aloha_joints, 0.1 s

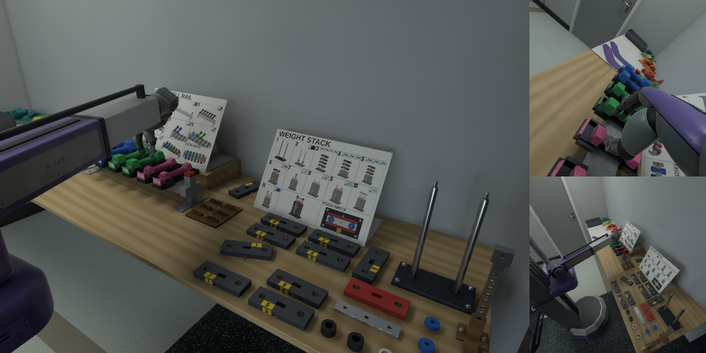R joints -13 92 230 35 -80 -73, 741 272 185, 0 0 -100, 12 99 0, 38, tips 15 21 122, 24 74 123, 6 74 123, -8 31 78, -18 32 70. Torso joints 621. Base. Camera -108 -641 630, 81 41 -41, 46 -89 2
[-0.225, 1.606, 0.230, 0.613, -1.396, -1.266, 0.41, 0.015, 0.021, 0.122, 0.024, 0.074, 0.123, 0.006, 0.074, 0.123, -0.008, 0.031, 0.078, -0.018, 0.032, 0.070, 0.621, 0.000, 0.000, 0.000]

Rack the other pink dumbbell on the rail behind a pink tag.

[-0.238, 1.651, 0.205, 0.607, -1.430, -1.227, 0.41, 0.015, 0.021, 0.122, 0.024, 0.074, 0.123, 0.006, 0.074, 0.123, -0.008, 0.031, 0.077, -0.018, 0.033, 0.070, 0.621, 0.000, 0.000, 0.000]
